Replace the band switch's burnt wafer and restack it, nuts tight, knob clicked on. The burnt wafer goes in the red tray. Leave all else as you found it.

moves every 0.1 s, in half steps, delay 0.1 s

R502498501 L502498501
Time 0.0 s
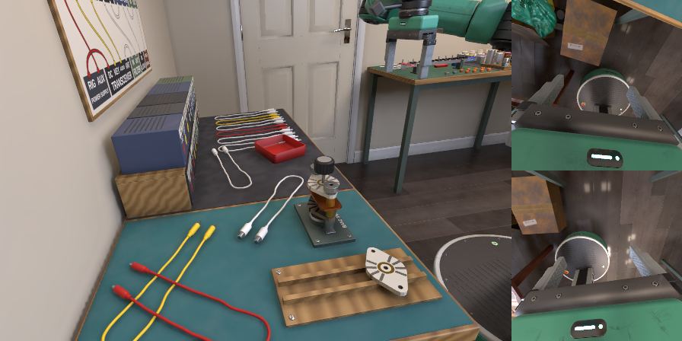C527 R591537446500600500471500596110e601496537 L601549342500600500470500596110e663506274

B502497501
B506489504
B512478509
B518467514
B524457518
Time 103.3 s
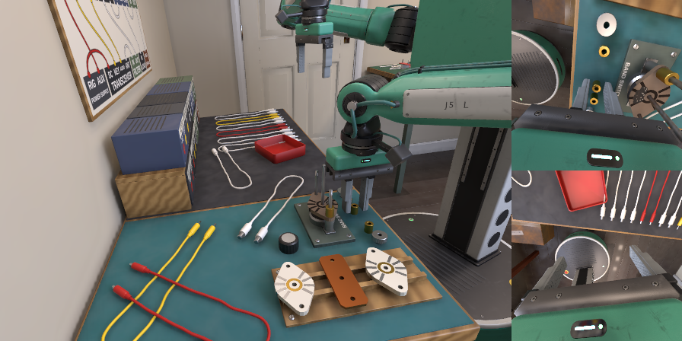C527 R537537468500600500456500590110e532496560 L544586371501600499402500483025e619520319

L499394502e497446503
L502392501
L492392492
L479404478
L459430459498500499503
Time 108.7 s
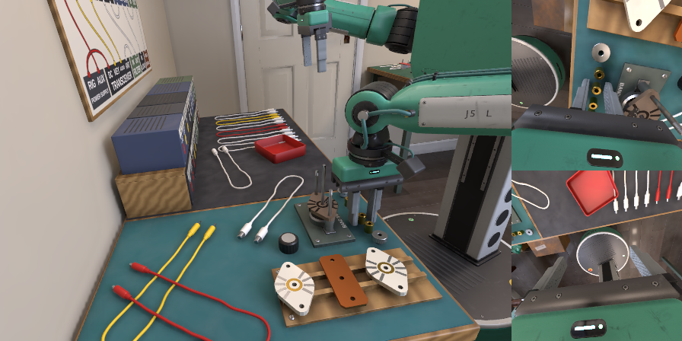C527 R535530449508600500490501600106e526490544 L545588363501600499401501483026e623521316

R493496388499546491494e485486398 L501452503502500501509
R492498386498546490500e489490398 L499422502508498501500
R492498386498546490497 L499408493518498503519
R492498386497546492500 L499430461524498504500
R492498386494544493497 L498468423526498505509
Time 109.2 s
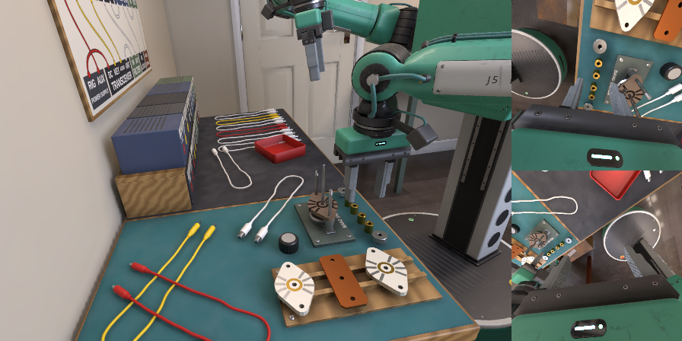C527 R533530420516599495531499595093e523486517 L545572362499600507402500482046e626516315

R490498385492544492500 L498502402526498505500
R488498384492546492497e512498410 L496518396524498506509e543524481
R488498384492548492500 L498526397520498504500e536524487
R488502384492548494496 L496526403519498506504e523524492
R488518391490552493500 L498532432516498504500
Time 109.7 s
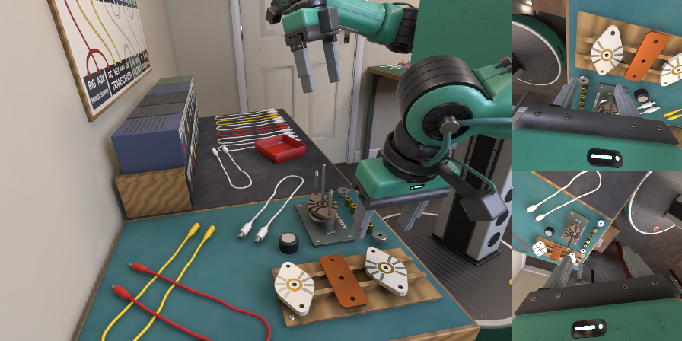C527 R530529389519597483567500574083e525485494 L544574337495596529402501480068e638521309

R489536398491558492496 L500532465512500503500
R488560415488560493500 L499520491
R491580435487560495497 L500504500
R492600462488552497500
R495606481490542498500e491538496
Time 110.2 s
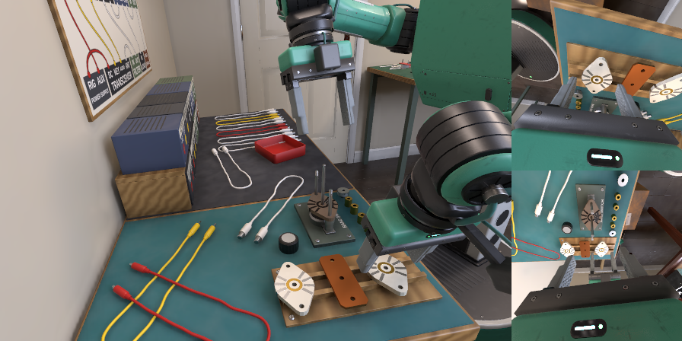C527 R527544366512594467595499532076e529491478 L544580329493593536402500480068e640525308

R499612493494524500500 L501498503
R500608500
R503588503
R503560503
R501530503
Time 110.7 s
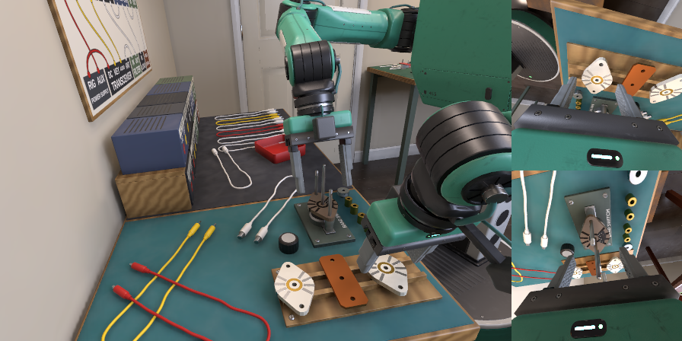C527 R527570364507592462598499518076e527502477 L544580329493593535402500480068e641525308

R501508503
hold
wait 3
R500496504 L500498504
R502496505
L500496504
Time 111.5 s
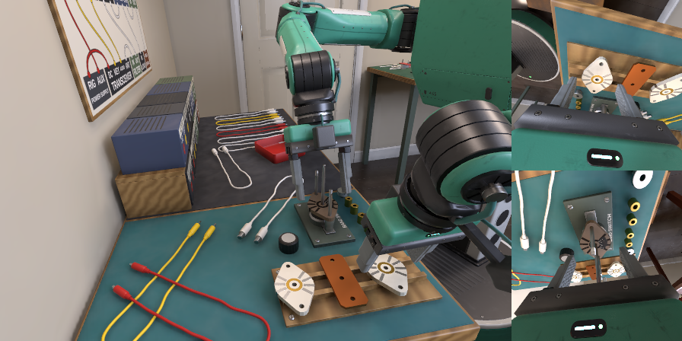C527 R527572364507592462598500518076e526504477 L544580330493593535402500480068e640525308

hold
hold
L499498502
R500506504500502500500 L500504504
R501520509 L500514504
R501532509501502498500 L500522504500502500500
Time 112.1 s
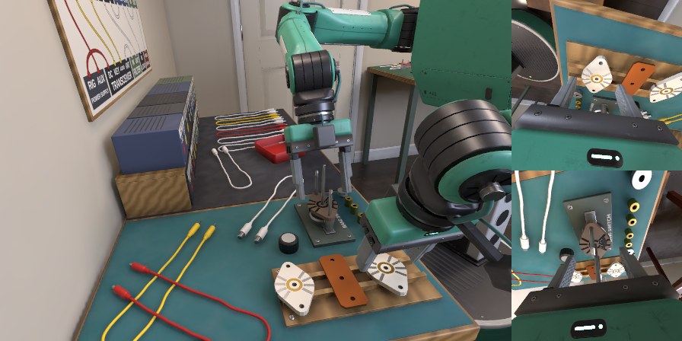C527 R527573364507592462598500517076e526504477 L543580330493593535402500480068e640525309

R500534506 L501522503
R498524504500502500500 L501516503
R501510503
L501500503
hold
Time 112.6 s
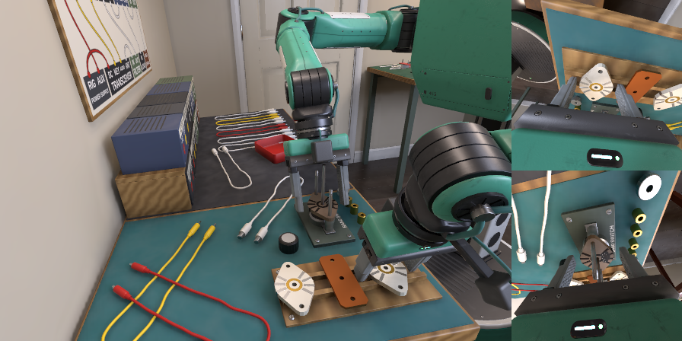C527 R527580365507592462599499516076e526508477 L543585330494593536402500481068e640527309

R501498503500500500472 L501498503500500500480
hold
hold
hold
hold
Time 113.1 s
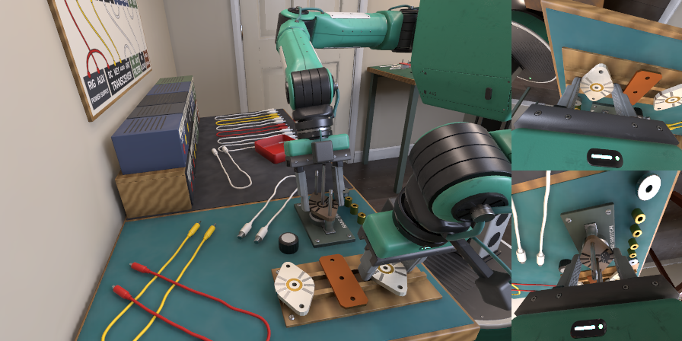C527 R527580365507592462599499516055e526508477 L543585330494593536402501481055e640527309

hold
R501498503500500500490 L501498503500500500490
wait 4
R501496503
R501486503
R501468503
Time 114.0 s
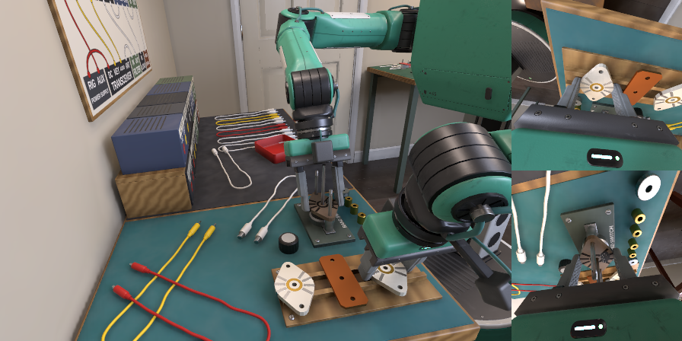C527 R527579365507592463599499516054e526508477 L543585330494593536402501481055e640527309

R501440503 L501496503
R501412503
R498394504e507448505 L501484503
R498390504 L501464503
R498390510 L501434503
